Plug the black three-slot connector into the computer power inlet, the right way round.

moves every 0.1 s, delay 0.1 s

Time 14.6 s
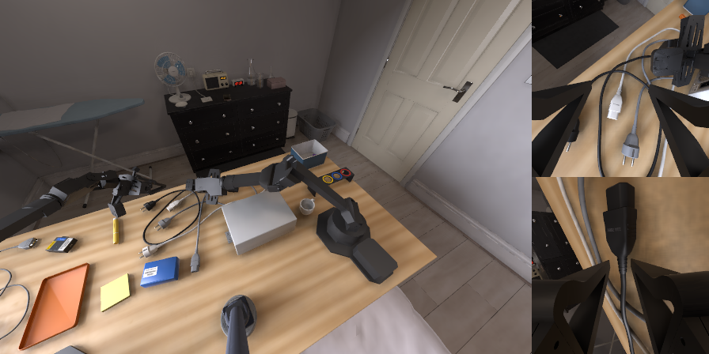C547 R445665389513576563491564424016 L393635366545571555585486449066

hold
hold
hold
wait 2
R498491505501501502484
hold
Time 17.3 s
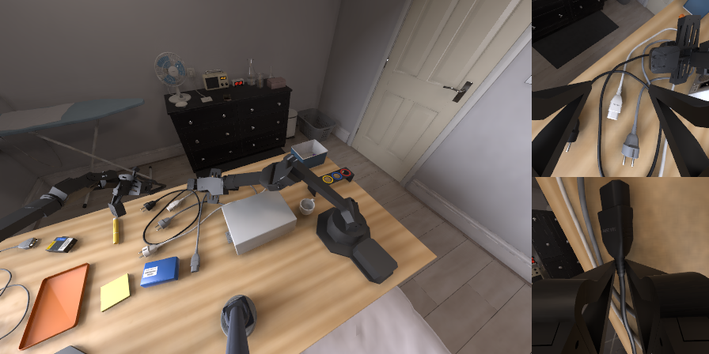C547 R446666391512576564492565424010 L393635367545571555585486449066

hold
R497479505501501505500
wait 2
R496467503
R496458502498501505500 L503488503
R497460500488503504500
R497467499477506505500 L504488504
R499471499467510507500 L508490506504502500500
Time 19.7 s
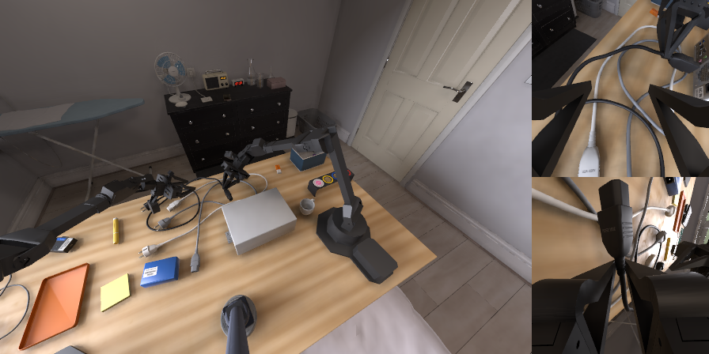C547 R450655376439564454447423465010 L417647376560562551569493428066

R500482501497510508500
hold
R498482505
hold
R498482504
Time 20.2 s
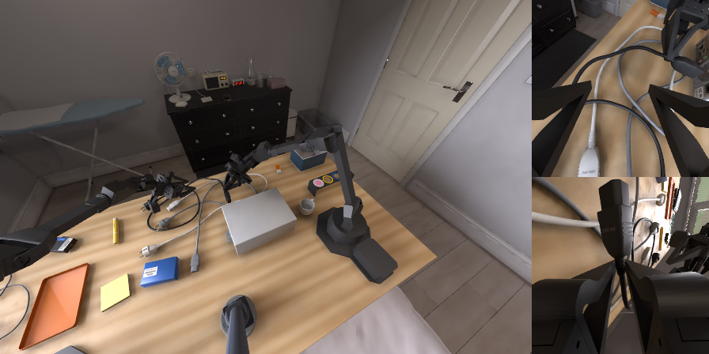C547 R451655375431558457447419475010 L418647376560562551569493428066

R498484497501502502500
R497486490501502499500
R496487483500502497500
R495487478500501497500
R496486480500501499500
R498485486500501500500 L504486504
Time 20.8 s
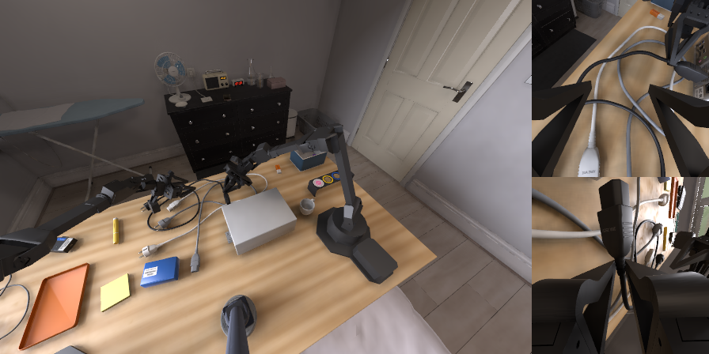C547 R451656371433561458442422477010 L418647376560562551569493428066

R499484493
hold
R498483499501501503500
R497483499
hold
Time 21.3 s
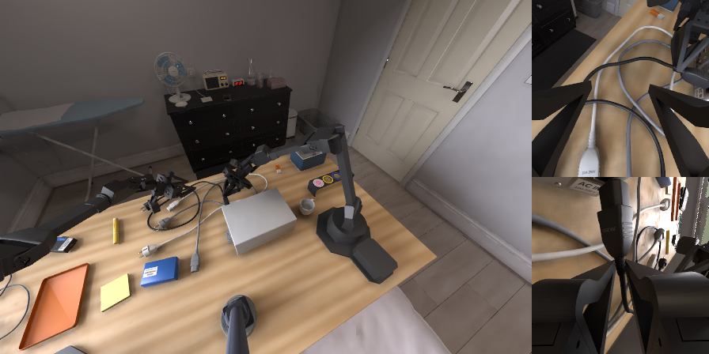C547 R451657368435563457440423478010 L418647376560562551569493428066

hold
R498483497502499503500
R499482495502498503500
R500483494
R500483493502498503500
R500484492
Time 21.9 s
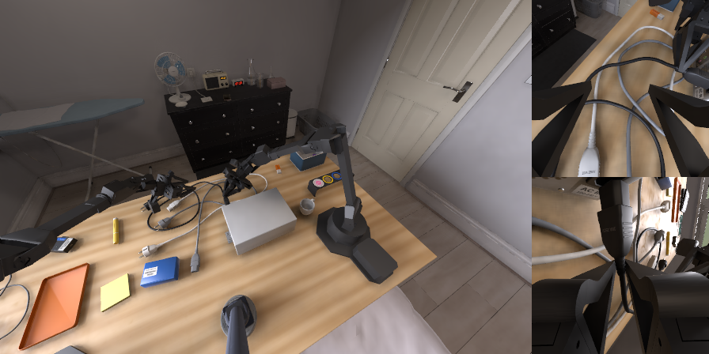C547 R452656367435563457440423477010 L418647376560562551569493428066

R500485490
R501486487502498503500
R502487481501496503500
R503488475500495502500
R503489471499493502500
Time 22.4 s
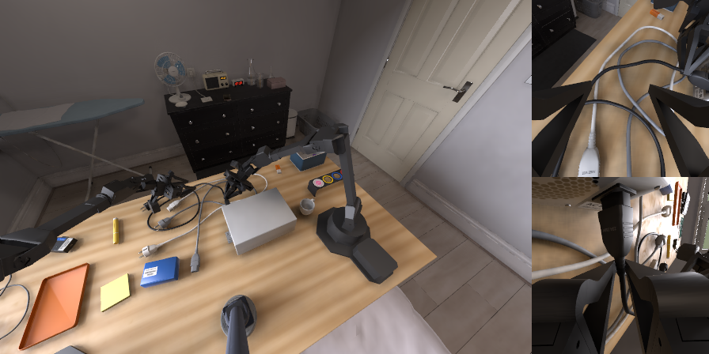C547 R453657364436564457440424477010 L418647376560562551569493428066

R502489470
hold
R501490471499492501500
hold
R500490473499492501510
R499489485500496502506
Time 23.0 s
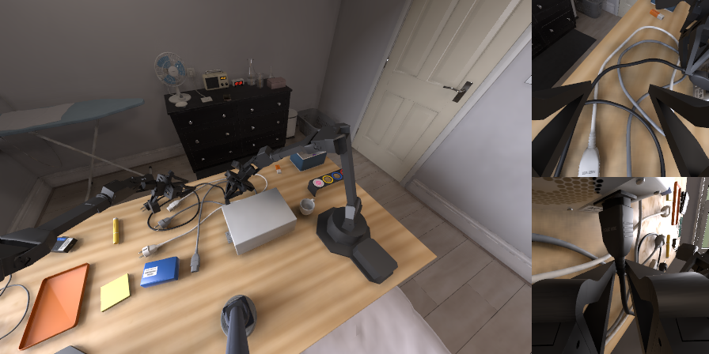C547 R454656364435563457440423478010 L418647376560562551569493427066

R497486502501501503516
R497486505501502503500
hold
hold
R497486504501501502505
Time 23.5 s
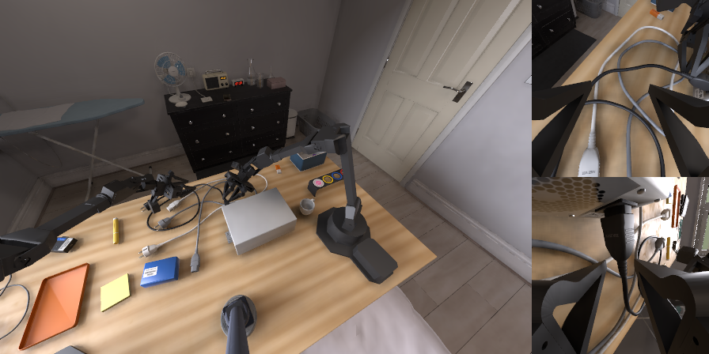C547 R454657363436563456440423477033 L418647376560562551569493427066

R495488503501496498500
R494490501501490491508
R493490498504484482500
R496493495508481472507
R498493492517483465500
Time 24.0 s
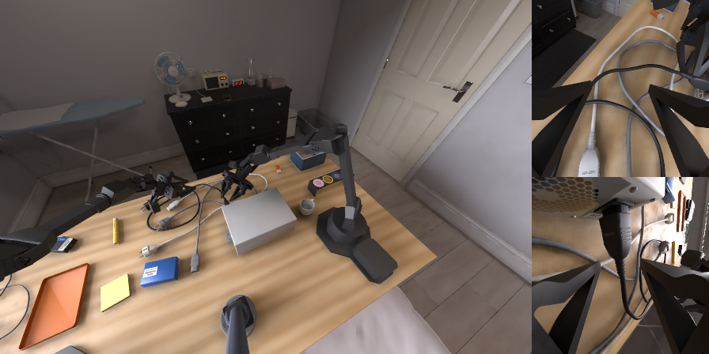C547 R454656363450571451432433472050 L418647376560562551569493427066

R499493493525489462500
R499492496530496466500
R497491498531501473500
R496491501528503482500
R496491503523504489500
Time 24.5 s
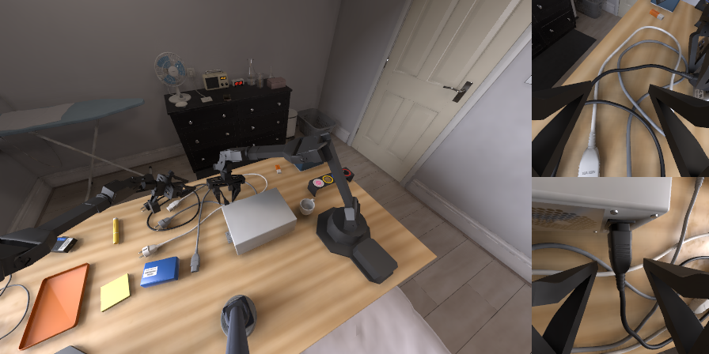C547 R456657360496596474413484454053 L418647376560562551569493427066

R495490504515503495500
R495490503509502499500
hold
hold
hold
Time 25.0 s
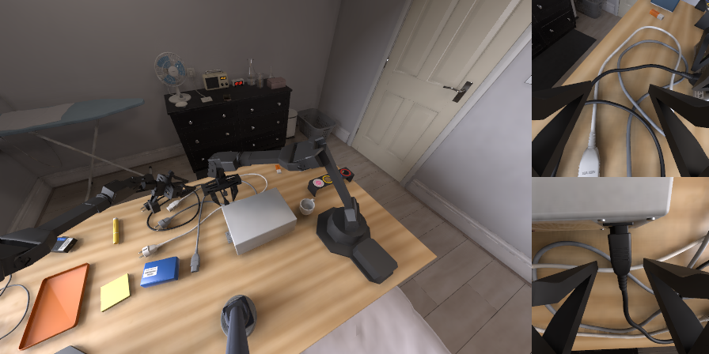C547 R456657361505599490411500455053 L418647376560562551569493427066

hold
R497489497503501504488
R499487494505502505477
R501488492507503506500
R500485491507502506500
hold
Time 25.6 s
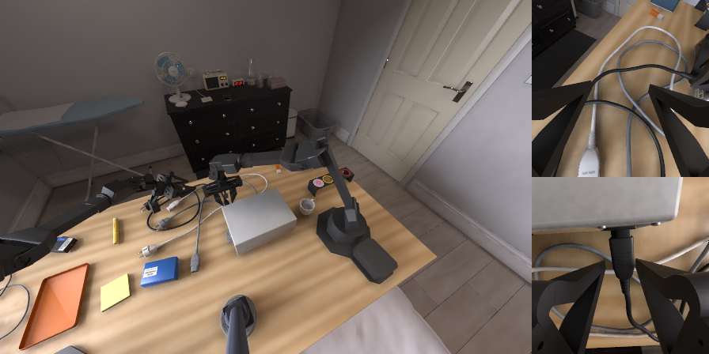C547 R457658359503600495409501458030 L418647376560562551569493427066

R498485496
R497485498502501504500
R497484499502501504471
hold
hold
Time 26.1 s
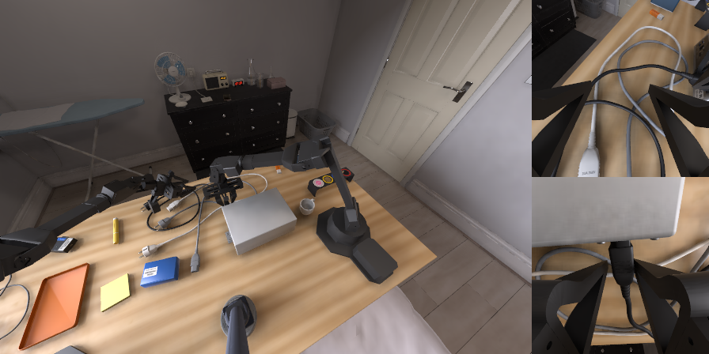C547 R457658359502600498409501459020 L418647376560562551569493427066

hold
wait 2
R500486484501497502500
R503488470501495501500
R507491455499492499500
R512495440496489496500
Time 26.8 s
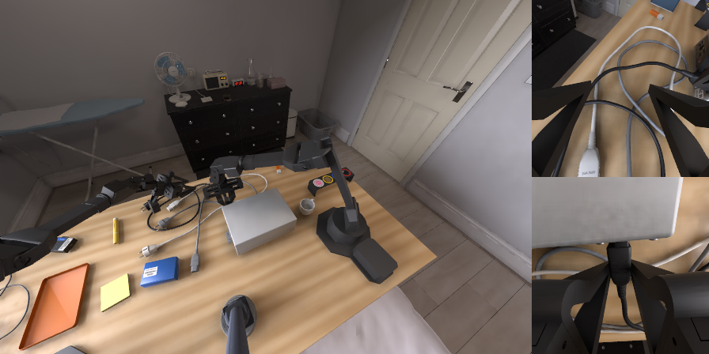C547 R457658359501600500409501459019 L418647376560562551568493427066

R516497428493486493500
R519499417492485491500
R520500414491484490500
R519501418
R518501420
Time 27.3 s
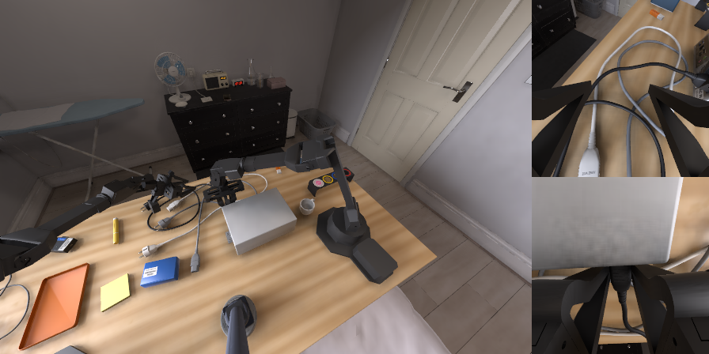C547 R458658356502600499410501457019 L418647376560562551568493427066

hold
hold
hold
R511495447496492496500
R496490501500500503500 L501483503503500499500
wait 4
R496490501500500502511
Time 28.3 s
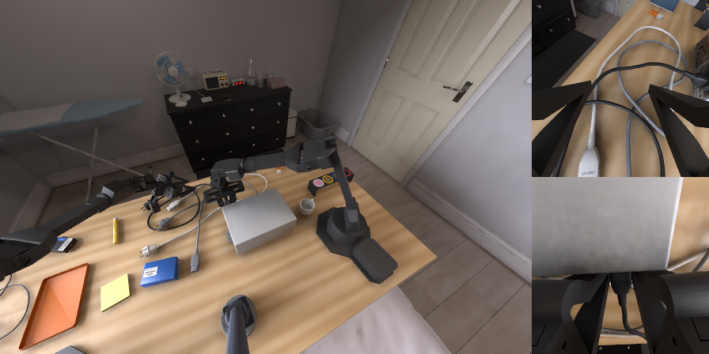C547 R459658355502600499410501457019 L418647376560562551568493427066

hold
hold
hold
R494490501501500503513
hold
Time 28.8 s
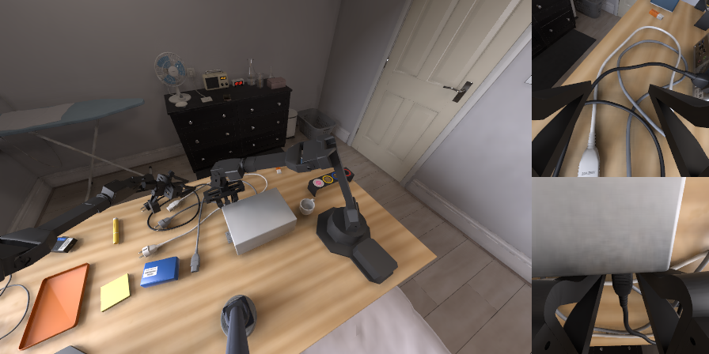C547 R459658355503600499410502457034 L418647376560562551568493427066

hold
hold
R494487502501500504505
R493472504501500505500
R494455507501500506511
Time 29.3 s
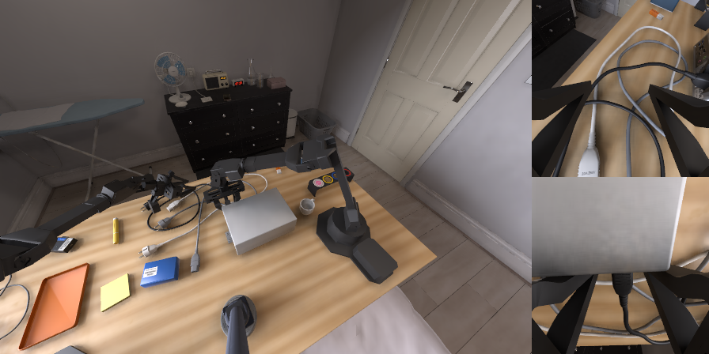C547 R459658355503600499410502457048 L418647376560562551568493427066

R500438508502500510500
R508427508503500516509
R517423506504500523500
R524427504505500527500
R524434502505501527500
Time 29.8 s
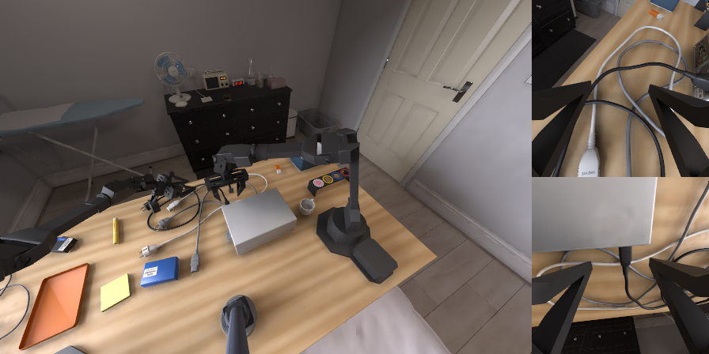C547 R463637356486599502411488456066 L418647376560562551568493427066

R520444502504501524500
R513460502503500517500
hold
hold
hold
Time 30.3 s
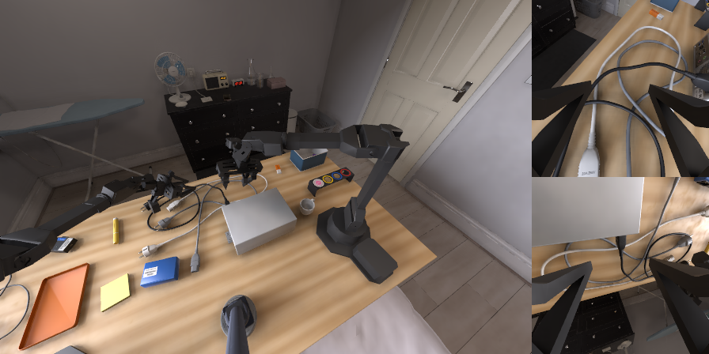C547 R468625356467594505414473456066 L418647376560562551568493427066

hold
hold
hold
hold
hold
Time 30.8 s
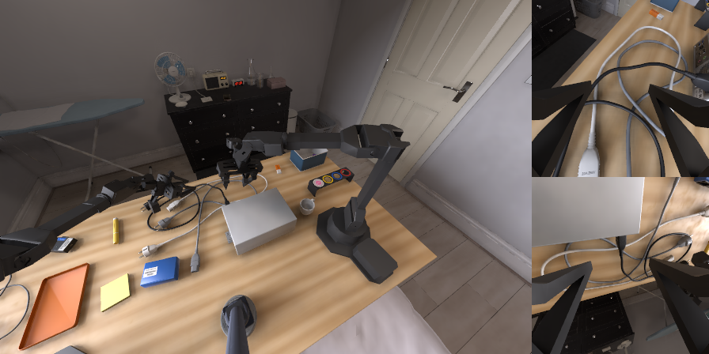C547 R468625356467594505415473456066 L418647376560562551568493427066

hold
hold
